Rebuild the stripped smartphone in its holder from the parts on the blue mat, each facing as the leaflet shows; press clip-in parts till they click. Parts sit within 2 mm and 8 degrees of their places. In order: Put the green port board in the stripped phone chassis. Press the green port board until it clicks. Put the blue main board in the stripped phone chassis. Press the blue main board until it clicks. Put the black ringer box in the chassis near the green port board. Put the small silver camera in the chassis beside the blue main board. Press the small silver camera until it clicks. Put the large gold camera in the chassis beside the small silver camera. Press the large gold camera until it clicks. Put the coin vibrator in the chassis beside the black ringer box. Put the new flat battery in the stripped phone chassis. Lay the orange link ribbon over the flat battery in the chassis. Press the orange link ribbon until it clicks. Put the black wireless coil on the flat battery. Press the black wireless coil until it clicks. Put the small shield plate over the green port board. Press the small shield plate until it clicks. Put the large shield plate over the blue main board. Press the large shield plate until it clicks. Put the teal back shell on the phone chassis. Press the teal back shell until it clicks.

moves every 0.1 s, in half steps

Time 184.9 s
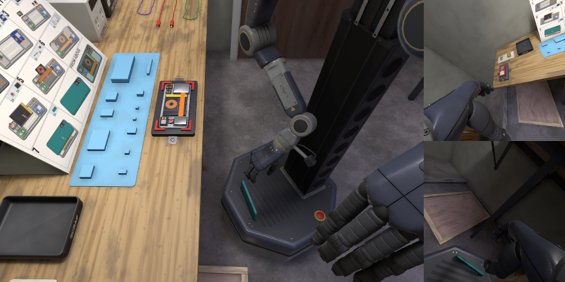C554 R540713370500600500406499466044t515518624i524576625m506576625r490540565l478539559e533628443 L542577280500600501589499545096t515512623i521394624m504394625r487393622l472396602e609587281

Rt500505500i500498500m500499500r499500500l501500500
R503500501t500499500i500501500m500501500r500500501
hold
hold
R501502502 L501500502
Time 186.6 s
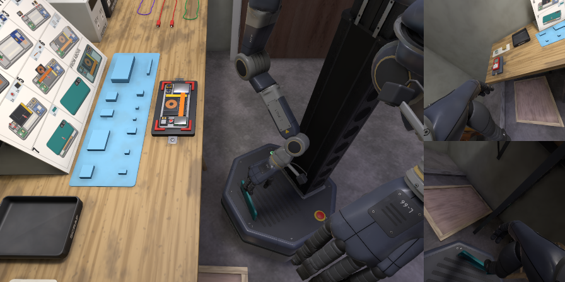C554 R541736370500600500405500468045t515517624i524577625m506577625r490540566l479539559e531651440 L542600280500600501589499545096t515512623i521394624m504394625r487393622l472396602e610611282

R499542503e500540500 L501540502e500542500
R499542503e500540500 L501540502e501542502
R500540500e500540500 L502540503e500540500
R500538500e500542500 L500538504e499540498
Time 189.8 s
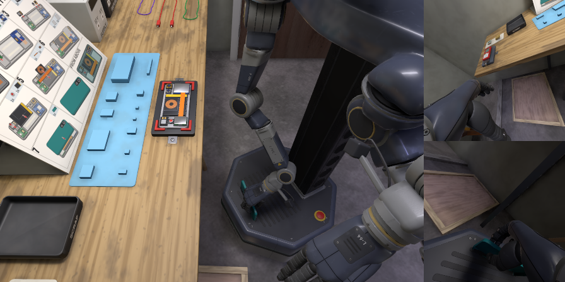C554 R540778369500600499404499471016t515532625i524563625m506562626r490540566l479539560e528678423 L542626280500600501589500545096t515512623i521394624m504394625r487393622l472396602e609637280

Rt500505500i500495500m500494500
Rt500505500i500495500m500494500
Rt500505500i500495500m500494500
Rt500506500i500495500m500495500
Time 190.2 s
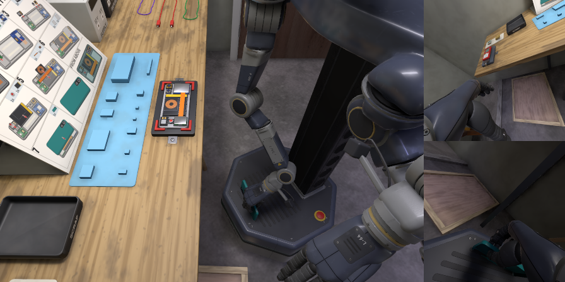C554 R540778369500600499404499471002t515538625i524556626m506554626r490540566l479539560e528678423 L542626280500600501589500545096t515512623i521394624m504394625r487393622l472396602e609637280

Ri500496500m500498499
Rt500507497i499498499m500496497r500500499l500500499
Rt501513494i498495497m499493495r500500497l501500497
Rt502517492i498493496m499491495
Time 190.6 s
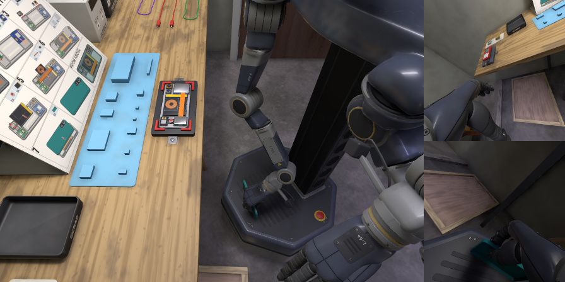C554 R540778369500600499404499471000t515541624i523553625m507553625r490540565l479539559e528678423 L542626280500600501589500545096t515512623i521394624m504394625r487393622l472396602e609637280

Rt502515494r500500497l501501497
Rt501515494r500500497l501500497
Rr500500497l500500498
Rr500500497l500500498
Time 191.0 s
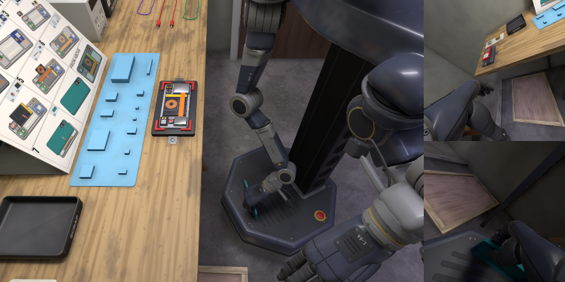C554 R540778369500600499404499471000t515541624i523553625m506552625r490540561l479539555e528678423 L542626280500600501589500545096t515512623i521394624m504394625r487393622l472396602e609637280

hold
R500494500r500501497l500501498e505494501 L502494503e501496502
R500484500e505484501 L502484503e501486502
R501474502e502472499 L501472502e501474502
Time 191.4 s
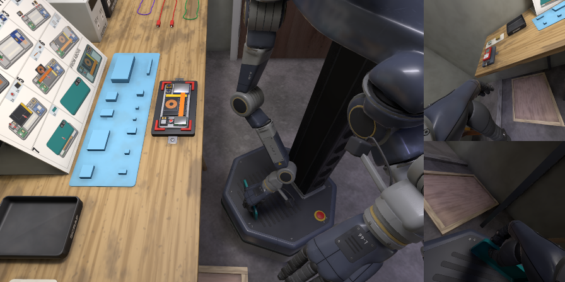C554 R540776368500600500404499471000t515541624i523553625m506552625r491541558l479540553e529676424 L542625280500600501589499545096t515512623i521394624m504394625r487393622l472396602e609636281

R501464502r499501498l500501499e499464498 L501462502e500464500
R501454502e499460505 L499454503e501456497
R501446502e498460513 L500446504e494452494
R498450501r500502499l500501499e499460510 L502448503e493456495
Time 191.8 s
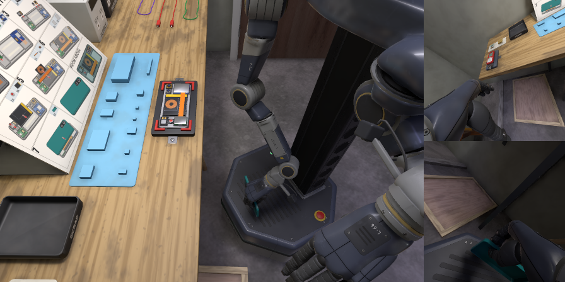C554 R540766368500600499404499471000t515541624i523553625m506552625r490542556l478541552e528668425 L542615280500600501589500545096t515512623i521394624m504394625r487393622l472396602e609626280

R499458503e501460502 L501456502e497460499
R501460502e501460497 L501460502e501462502
R500458500e499460498 L501460502e500462500
R500460500e501460497 L501460502e503462501
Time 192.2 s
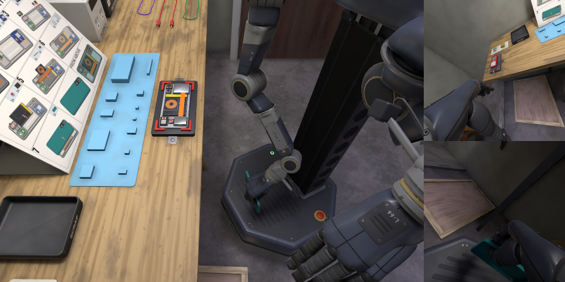C554 R540757368500600499404499471000t515541624i523553625m506552625r490543556l478542551e528659426 L542605280500600501589500545096t515512623i521394624m504394625r487393622l472396602e608617279

R501460502e501460497 L499460503e501460502
R501458502e500460500 L502458503e500460500
R500462500e501460497 L502460503e503462501
R500462500e501460497 L500460504e501462502
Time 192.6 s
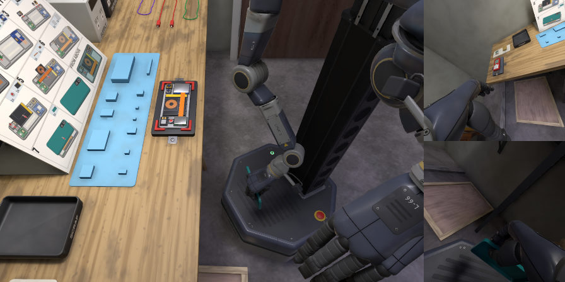C554 R540748368500600499404499471000t515541624i523553625m506552625r490543556l478542551e529650426 L542597280500600501589500545096t515512623i521394624m504394625r487393622l472396602e608608280

R500460500e499460498 L501460502e501460502
R499460503e499460498 L501460502e501462502
R499460503e500460500 L502458503e500462500
R499460503e500460500 L500458504e500460500
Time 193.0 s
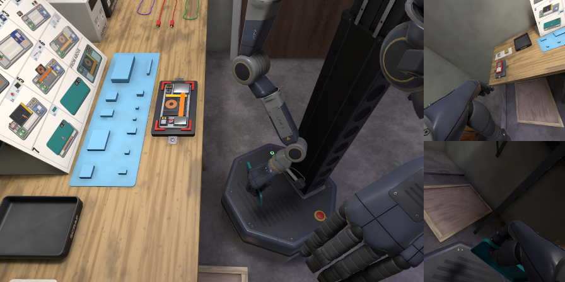C554 R540739368500600499404499471000t515541624i523553625m506552625r490543556l478542551e528641426 L542588280500600501589500545096t515512623i521394624m504394625r487393622l472396602e608599280

R501460502e501460497 L499460503e503460501
R501458502e500460500 L501458502e500460500
R501462502e500460496 L502460503e505460501
R501470502e501458486 L502470503e507470508
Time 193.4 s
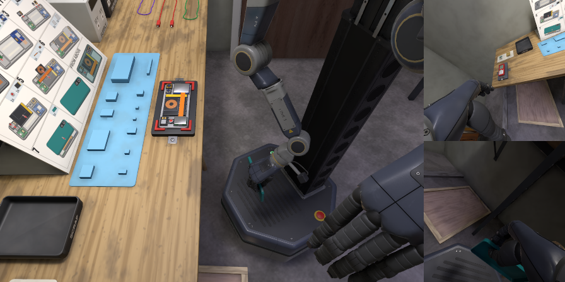C554 R540731369500600499404499471000t515541624i523553625m506552625r490543556l478542551e528631425 L542579280500600501589500545096t515512623i521394624m504394625r487393622l472396602e609589280

R500480500e502470487 L502482503e504482507
Re501488495
L499496503
hold
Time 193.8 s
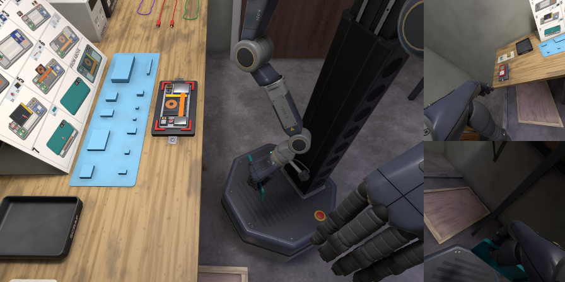C554 R540728368500600499404499471000t515541624i523553625m506552625r490543556l478542551e529627423 L542577280500600501589499545096t515512623i521394624m504394625r487393622l472396602e609587281

hold
hold
R500488500499500505500
R497472499497498511500
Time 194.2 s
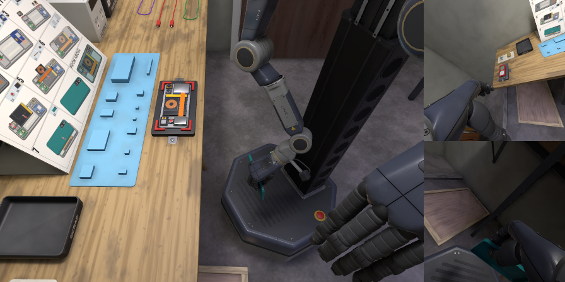C554 R540726368497600499405497470000t515541624i523553625m506552625r490543556l478542551e529628424 L542577280500600501589499545096t515512623i521394624m504394625r487393622l472396602e609587281

R494454497495494519500
R492438493492494526500
R494426490488492532500
R494418485487490538500
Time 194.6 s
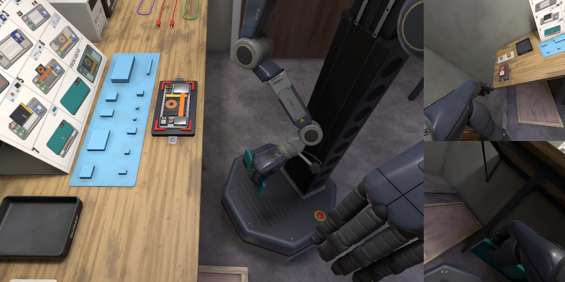C554 R538714366480598493408479467000t515541624i523553625m506552625r490543556l478542551e529628427 L542577280500600501589500545096t515512623i521394624m504394625r487393622l472396602e609587281

R498416480485490541500
R501418474483488542500
R504420470481488543500
R507420468480488541500
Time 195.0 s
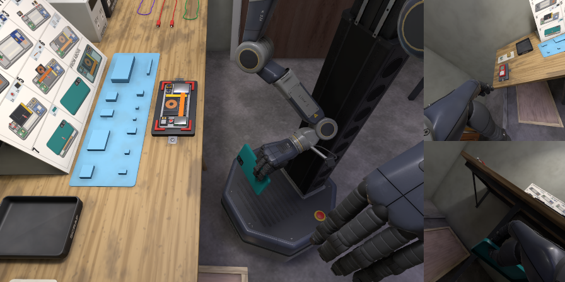C554 R537696360452585478423448464000t515541624i523553625m506552625r490543556l478542551e529627423 L542577280500600501589499545096t515512623i521394624m504394625r487393622l472396602e609587281

R508422465480486541500
R508424465480486541500
R508424465478488538500
R505424465479488535500
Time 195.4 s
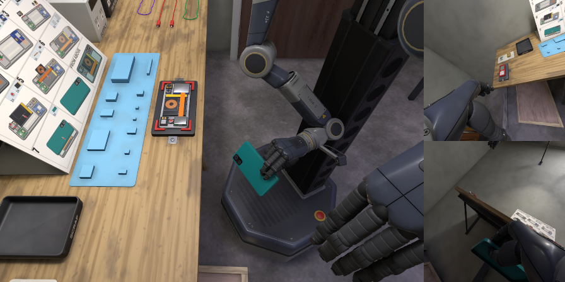C554 R538675350431560458449420469000t515541624i523553625m506552625r490543556l478542551e531626415 L542577280500600501589500545096t515512623i521394624m504394625r487393622l472396602e609587281

R502426464481488534500
R502426464481488534500e497498495
R500426463481488532500e497504511
R498424464482490529500e495504519
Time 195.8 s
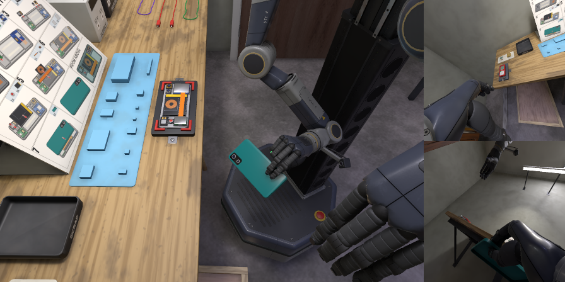C554 R538660342424538447470407476000t515541624i523553625m506552625r490543556l478542551e530626414 L542577280500600501589499545096t515512623i521394624m504394625r487393622l472396602e609587281

R498424464483490526500e493504516
R495426464484490525500e485500506
R490426462484490525500
R484426461483490523500
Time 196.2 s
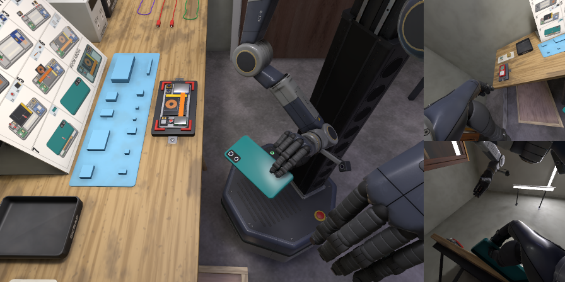C554 R536641332424513437493401488000t515541624i523553625m506552625r490543556l478542551e527626416 L542577280500600501589500545096t515512623i521394624m504394625r487393622l472396602e609587281

R471432461482490522500
R458440464482490522500
R441460469485494518500
R424480477487496514500
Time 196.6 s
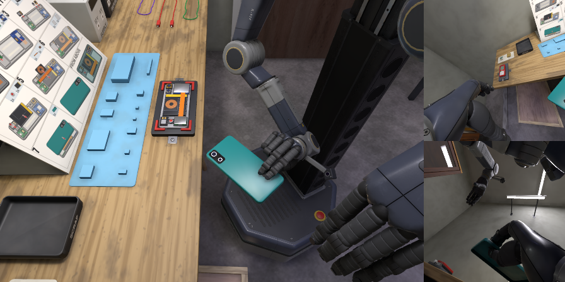C554 R527629324426497433506400498000t515541624i523553625m506552625r490543556l478542551e521625416 L542577280500600501589500545096t515512623i521394624m504394625r487393622l472396602e609587281

R417496483490498510500
R417508488492500507500
R423516494496500505500
R435522498
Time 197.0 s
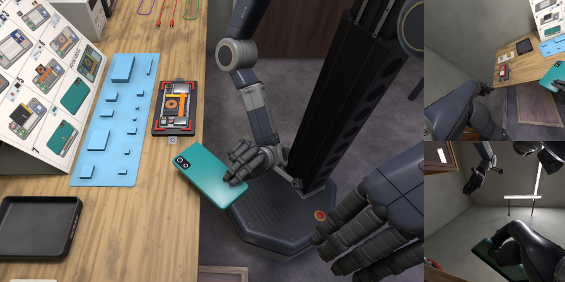C554 R507631321427488432513401504000t515541624i523553625m506552625r490543556l478542551e516624416 L542577280500600501589500545096t515512623i521394624m504394625r487393622l472396602e609587281

R455520503 L502498503
R471512503
R486506504
hold
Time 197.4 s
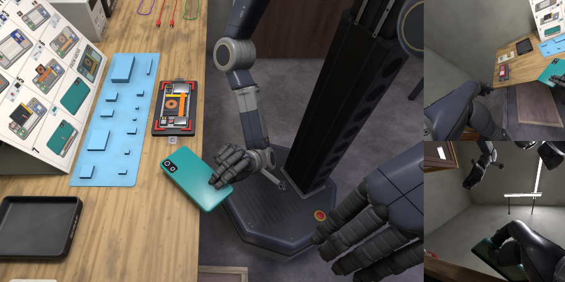C554 R501634321427488432512401504000t515541624i523553625m506552625r490543556l478542551e515623415 L542577280500600501589500545096t515512623i521394624m504394625r487393622l472396602e609587281

hold
hold
R499500503
R497504502501498502500
R490506503
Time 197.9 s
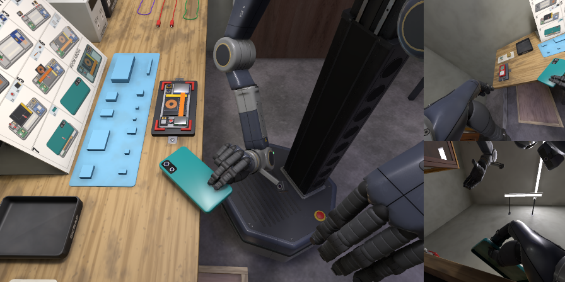C554 R501635321428488432513401503000t515541624i523553625m506552625r490543556l478542551e514623415 L542577280500600501589500545096t515512623i521394624m504394625r487393622l472396602e609587281

R486510504503498501500
R486514504504496502500
R486518504504496502500
R492520502
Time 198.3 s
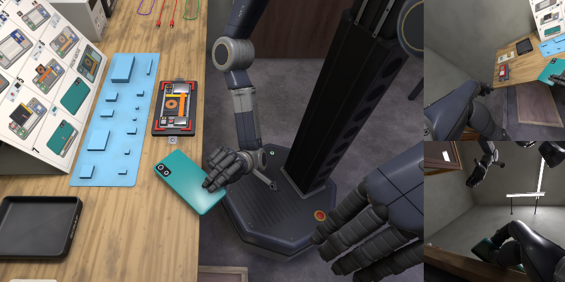C554 R497638321430489430514401501000t515541624i523553625m506552625r490543556l478542551e514623416 L542577280500600501589500545096t515512623i521394624m504394625r487393622l472396602e609587281

R498518501
R501512502
R499508503
hold
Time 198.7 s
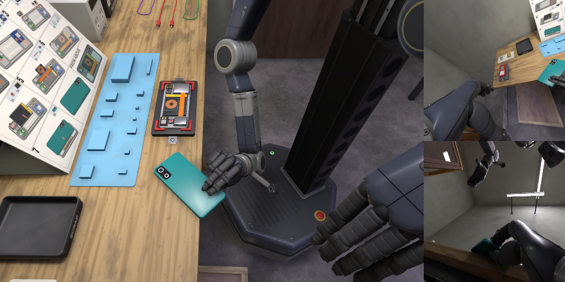C554 R497641321430489430514401502000t515541624i523553625m506552625r490543556l478542551e515622413 L542577280500600501589500545096t515512623i521394624m504394625r487393622l472396602e609587281

hold
Rt500511496i499495498m499494497
Rt500504499i500498499m500498499
Rt500499500i500501500m500501500
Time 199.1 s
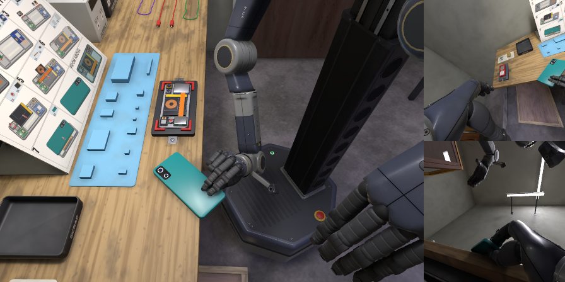C554 R497641321430489430514401501000t515541624i523554625m506553625r490543556l478542551e515622413 L542577280500600501589500545096t515512623i521394624m504394625r487393622l472396602e609587281

Rt500498500i500502500m500502500
Rt500497500i500503500m500503500
Rt500496500i500504500m500504500
Rt500488500i500512500m500513500r500498504l500498504
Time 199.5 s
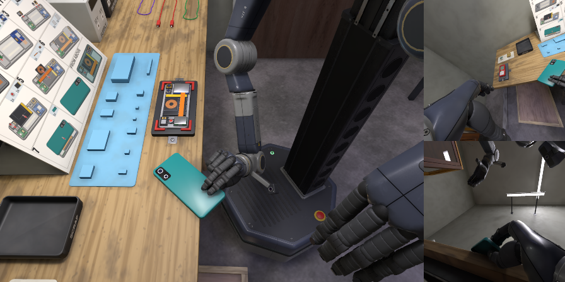C554 R497641321430489430514401501006t515537624i524558625m506557625r490543556l478542551e515622413 L542577280500600501589499545096t515512623i521394624m504394625r487393622l472396602e609587281

Rt500484500i500515500m500516500l500499503
Rr500498507l501498506
Rr500500504l500500503
Rt500497500r500500504l500500503
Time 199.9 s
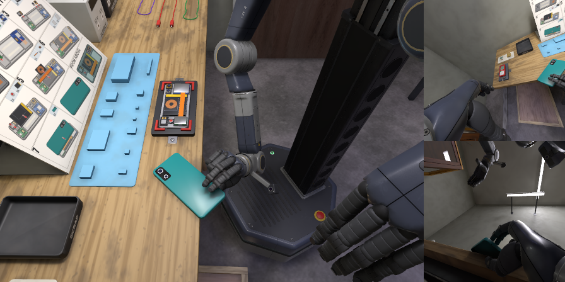C554 R497641321430489430514401501035t515523624i524572625m506572625r490541563l478540557e515622413 L542577280500600501589500545096t515512623i521394624m504394625r487393622l472396602e609587281

Rr500500502l500500502
Rr500500502
Rr500500502
Rl501500501
Rr500499501
Rl501499501
hold
Re507504505
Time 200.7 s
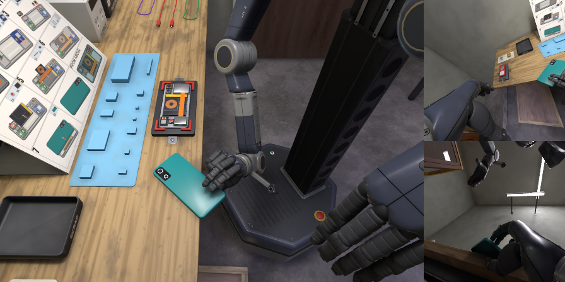C554 R497641321430489430514401501036t515521624i524572625m506572625r490540566l479539559e515622413 L542577280500600501589500545096t515512623i521394624m504394625r487393622l472396602e609587281

Re515508510
Re518508511
hold
Re518506508
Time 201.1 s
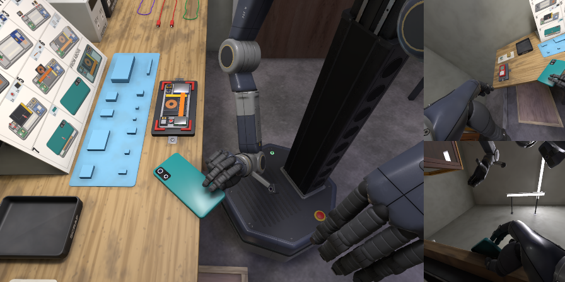C554 R497641321430489430514401501036t515521624i524572625m506572625r490540566l479539560e518624415 L542577280500600501589500545096t515512623i521394624m504394625r487393622l472396602e609587281

hold
Re520506507
hold
R507500508t500491500i500509500m500509500e517504509
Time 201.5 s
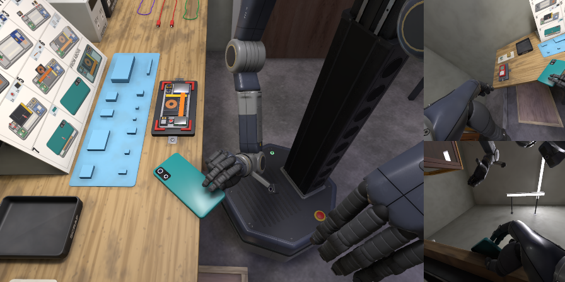C554 R497641321430489430514401501036t515521624i524573625m506572625r490540566l479539560e522625416 L542577280500600501589499545096t515512623i521394624m504394625r487393622l472396602e609587281

R513498511t500482500i500517500m500518500
R528498521t500476500i500523500m500524500
R543498531500500500500t500480500i500519500m500520500
R545492534505500493500
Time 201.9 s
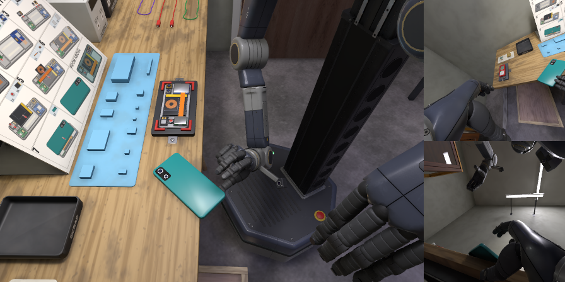C554 R505641326430491430513401500088t515496624i524598625m507598626r490540566l479539559e525627422 L542577280500600501589499545096t515512623i521394624m504394625r487393622l472396602e609587281

R539476528512502481500
R532464523519502473500i500501500
R518456515524502465500
R501448506529502458500
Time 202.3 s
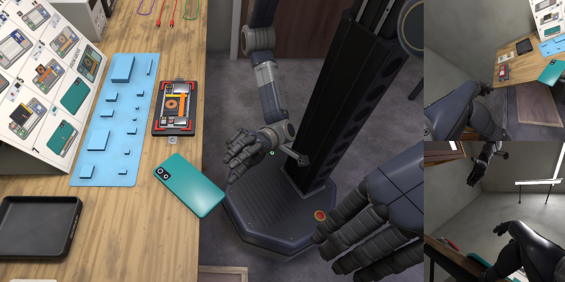C554 R510634329429519432489402483092t515493624i524600625m507601626r490540566l479539559e533629441 L542576280500600501589500545096t515512623i521394624m504394625r487393622l472396602e609587281

R487448501532502456500
R480452498535502457500
R477456497534500459500
R476460495532500463500
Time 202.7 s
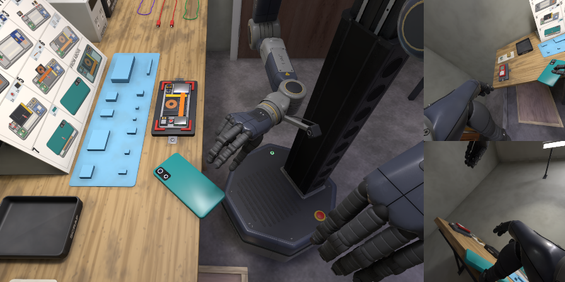C554 R505626329441558443459418459092t515493624i524600625m507601626r490540566l479539560e538628448 L542577280500600501589500545096t515512623i521394624m504394625r487393622l472396602e609587281

R474464494532500463500
R472470495535500464500
R468476493536500463500
R463484491540498461500e439494406
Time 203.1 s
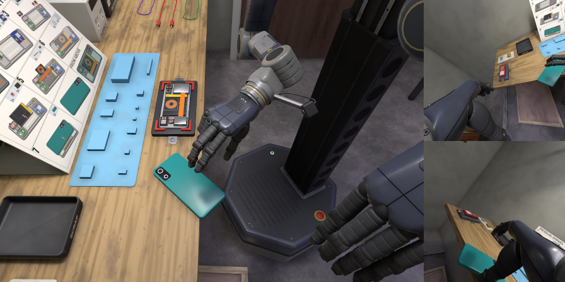C554 R498621328461584463439446442092t515493624i524600625m507601626r490540566l479539559e530629435 L542577280500600501589500545096t515512623i521394624m504394625r487393622l472396602e609587281

R458494492541498458500
R456510488542498457500
R450524489542498460500
R454536492533500465500
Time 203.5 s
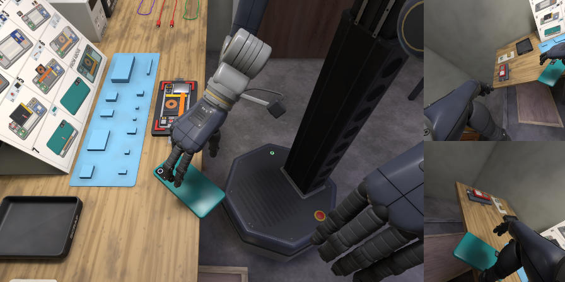C554 R489625326490599492429487430092t515493624i524600625m507601626r490540566l479539559e516623414 L542577280500600501589500545096t515512623i521394624m504394625r487393622l472396602e609587281

R464540493523500473500
R483534498513500486500
R495522503
R502510503
